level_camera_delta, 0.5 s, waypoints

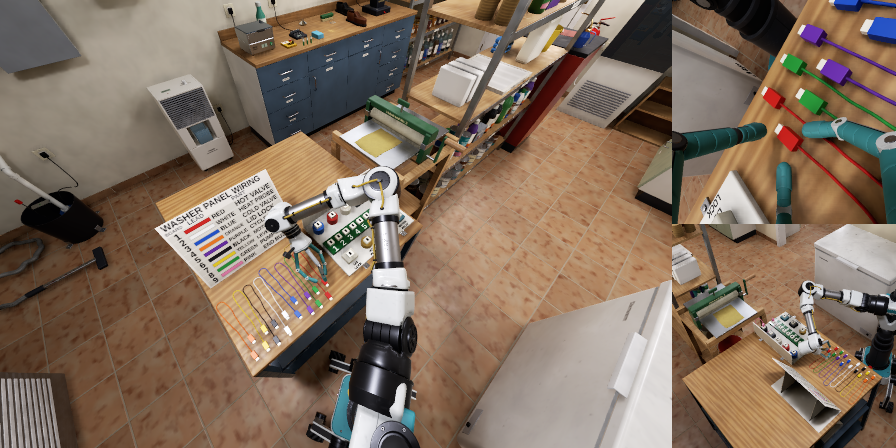R -55 869 330, 47 71 -53, -47 70 53, 40, tips 0 -26 199, 23 13 199, -23 13 199. Base. Head -71 56. Camera 901, 0 83 56, 100 0 0

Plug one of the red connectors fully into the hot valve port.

R507520494500501500484t500510500i492496500m508496500 B500500500
